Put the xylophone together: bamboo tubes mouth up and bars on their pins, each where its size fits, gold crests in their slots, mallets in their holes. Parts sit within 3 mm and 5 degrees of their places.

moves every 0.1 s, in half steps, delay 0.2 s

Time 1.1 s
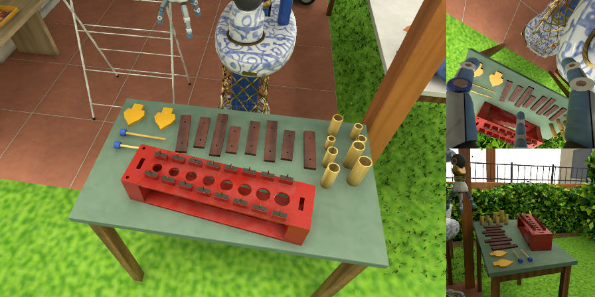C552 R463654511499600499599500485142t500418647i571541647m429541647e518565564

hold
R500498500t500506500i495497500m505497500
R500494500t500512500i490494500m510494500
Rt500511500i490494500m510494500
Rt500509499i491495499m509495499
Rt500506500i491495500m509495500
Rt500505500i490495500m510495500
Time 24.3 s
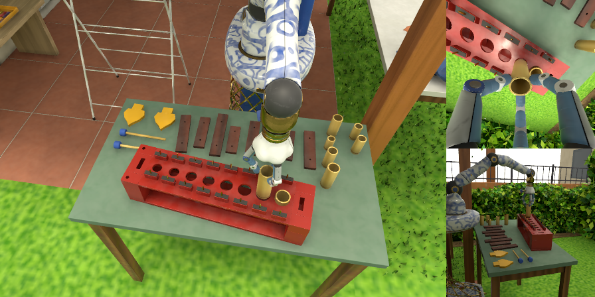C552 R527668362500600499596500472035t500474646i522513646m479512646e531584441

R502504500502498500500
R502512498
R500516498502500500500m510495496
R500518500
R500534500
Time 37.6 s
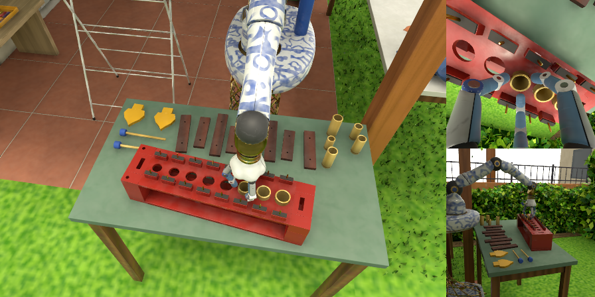C552 R514689366499600500596501473047t500468647i527515647m473516647e526590437

R545448540500502500500e533446537
R567464559
R578484569502502500500
R577500571502502500500
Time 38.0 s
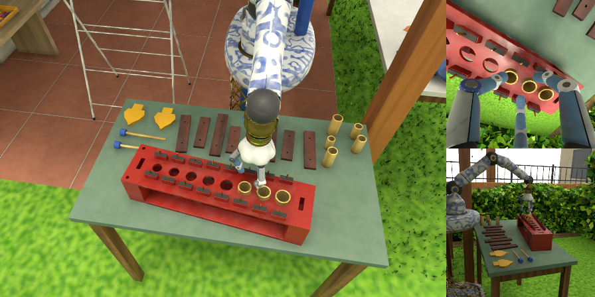C552 R524679374499600500596500472050t500467647i528516647m472517647e532578446

R579506572
R581508574502502500500
R579508573
R579508572500502498500
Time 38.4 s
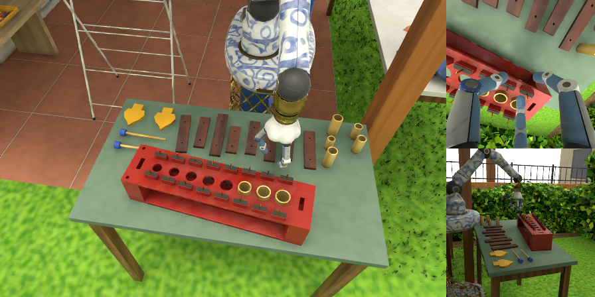C552 R541680390499600500595501470050t500467647i528516647m472517647e540569456

R579510572500502498500
R577510571502504500500
R579508572
R579508572
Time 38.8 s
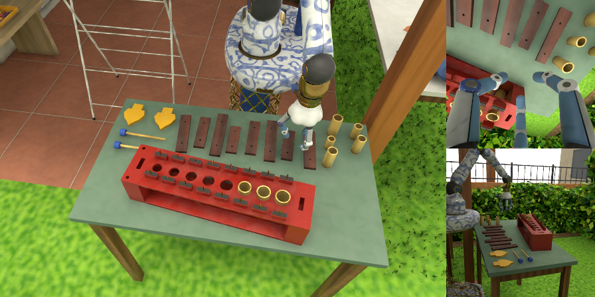C552 R559682406499600499595500468050t500467647i528516647m472517647e547564464

R579510572500502498500
R578508569
R577508571
R579510572500502500500
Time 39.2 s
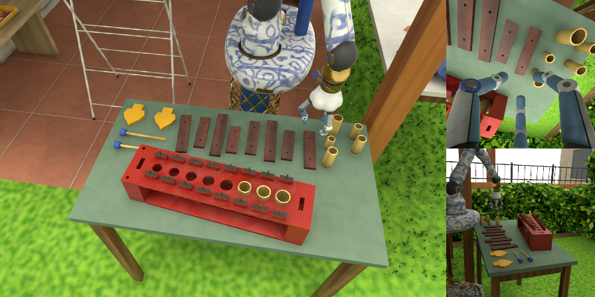C552 R577684421500600499594500467050t500467647i528516647m472517647e553561472

R577514571
R574520566502502498500
R558534553502502498500
R541544537
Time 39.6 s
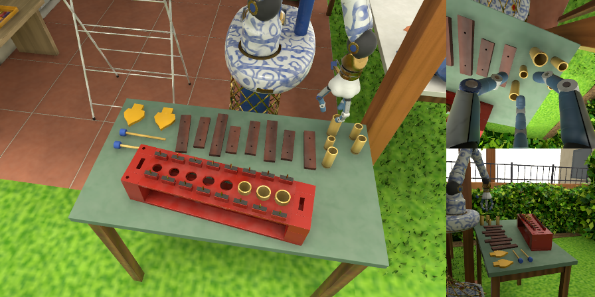C552 R594687437500600499594500465050t500467647i528516647m472517647e561562477

R524540521
R509528508
R502514502
hold
